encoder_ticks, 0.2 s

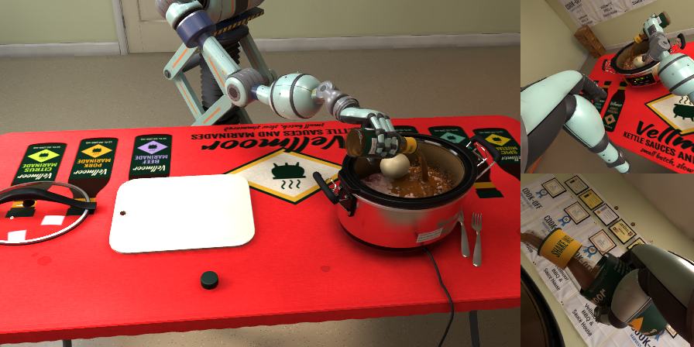R joints 54 3 2 59 -49 -32 25, 849 -364 291, 63 -55 -55, 65 -3 76, 30, tips 16 22 122, 21 71 124, 4 63 125, -13 70 121. L joints 137 13 -82 104 -79 98 -88, 382 -48 515, 0 0 -100, -100 0 0, 96, tips 15 12 123, 21 -106 124, 4 -106 125, -13 -107 122. Torso joints 360. Camera 1198 -1227 956, -48 61 -63, 77 64 2
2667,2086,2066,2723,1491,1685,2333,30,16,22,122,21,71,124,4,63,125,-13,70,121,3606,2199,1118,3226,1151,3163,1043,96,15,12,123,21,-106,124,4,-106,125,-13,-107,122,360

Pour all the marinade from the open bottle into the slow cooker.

2673,2085,2053,2719,1490,1676,2308,15,19,57,111,20,51,119,5,53,121,-13,65,120,3606,2200,1118,3227,1151,3163,1044,96,15,12,123,21,-106,124,4,-106,125,-13,-107,122,360
